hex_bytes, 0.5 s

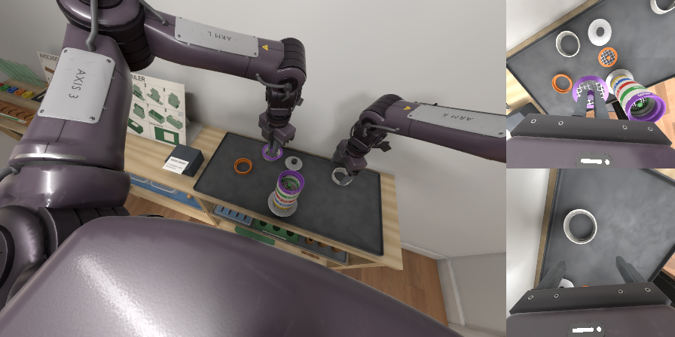R 333 560 346, 0 100 0, 8 0 -100, 95. L 69 455 373, 0 100 0, 63 0 -78, 12. Base. Camera 672, 0 85 53, 100 0 0

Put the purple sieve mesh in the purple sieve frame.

ACC713A5E80080080022969CD3B6EB8118008B2ECC800800800
